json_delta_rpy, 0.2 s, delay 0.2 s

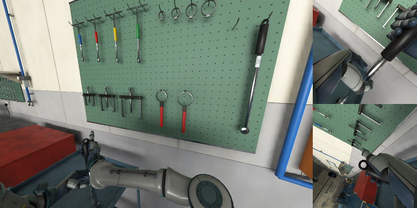R 576 364 1172, 7 98 19, 99 -5 -10, 0, tips 65 96 79, 21 44 88, 5 36 83, -11 34 79, -29 48 77. L 578 315 991, 36 -90 -25, -93 -37 1, 42, tips 15 -19 122, 21 -76 123, 4 -76 123, -13 -76 119, -27 -78 107. Camera 143 -2 1460, 98 -1 -21, -1 -100 0

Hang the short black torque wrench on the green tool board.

{"right": {"index": {"index_x": -0.1, "index_y": -1.1, "index_z": -0.8}, "ring": {"ring_x": 0.0, "ring_y": -0.7, "ring_z": -1.5}}, "left": {"position": {"x": -4.2, "y": -2.4, "z": 0.2}, "grip": 0.34, "thumb": {"thumb_x": -0.1, "thumb_y": -6.2, "thumb_z": 0.0}, "index": {"index_x": 0.0, "index_y": 4.1, "index_z": 0.0}, "middle": {"middle_x": 0.0, "middle_y": 5.1, "middle_z": 0.0}, "ring": {"ring_x": 0.0, "ring_y": 5.1, "ring_z": 0.0}, "little": {"little_x": 0.1, "little_y": 5.1, "little_z": 1.5}}}
